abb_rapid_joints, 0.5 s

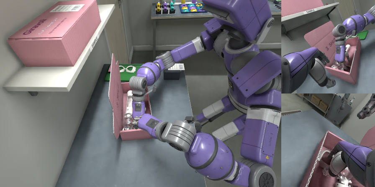R joints 89 9 -63 77 67 -75 -24, 526 87 840, -2 -14 -99, 17 98 -14, 21, tips 15 23 125, 15 73 125, 6 43 74, -10 40 66. L joints 56 52 -5 113 82 -76 -12, 506 225 985, 13 -24 -96, -70 66 -26, 60, tips 14 -9 124, 21 -84 125, 4 -84 125, -13 -85 122. Torso joints 389. Base. Camera 523 555 1552, 0 -69 -73, -100 7 -6
T_ROB_R: MoveAbsJ [89.4,9.0,-62.8,76.7,66.8,-75.0,-23.7], vmax, fine, tool0;
T_ROB_R: g_MoveTo 20.5;
T_ROB_R: Set_thumb [15.4,22.8,124.6];
T_ROB_R: Set_index [14.7,73.4,125.4];
T_ROB_R: Set_middle [6.4,43.1,74.1];
T_ROB_R: Set_ring [-9.9,40.5,66.1];
T_ROB_L: MoveAbsJ [56.5,51.7,-5.3,113.3,82.2,-75.7,-12.5], vmax, fine, tool0;
T_ROB_L: g_MoveTo 59.8;
T_ROB_L: Set_thumb [14.4,-9.2,123.9];
T_ROB_L: Set_index [21.3,-83.9,125.4];
T_ROB_L: Set_middle [4.1,-84.2,125.1];
T_ROB_L: Set_ring [-12.9,-84.6,122.0];
Set_torso [388.8];
Set_base [0.0,0.0,0.0];

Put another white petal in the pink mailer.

T_ROB_R: MoveAbsJ [95.3,14.4,-57.2,85.9,71.5,-84.0,-17.7], vmax, fine, tool0;
T_ROB_R: g_MoveTo 20.3;
T_ROB_R: Set_thumb [14.9,22.3,124.6];
T_ROB_R: Set_index [14.8,71.8,125.3];
T_ROB_R: Set_middle [6.3,43.2,74.3];
T_ROB_R: Set_ring [-9.9,40.5,65.9];
T_ROB_L: MoveAbsJ [56.7,51.6,-5.4,113.4,82.1,-75.8,-12.3], vmax, fine, tool0;
T_ROB_L: g_MoveTo 59.9;
T_ROB_L: Set_thumb [14.6,-9.0,123.9];
T_ROB_L: Set_index [21.2,-83.4,125.4];
T_ROB_L: Set_middle [4.1,-83.7,125.2];
T_ROB_L: Set_ring [-12.8,-84.0,122.1];
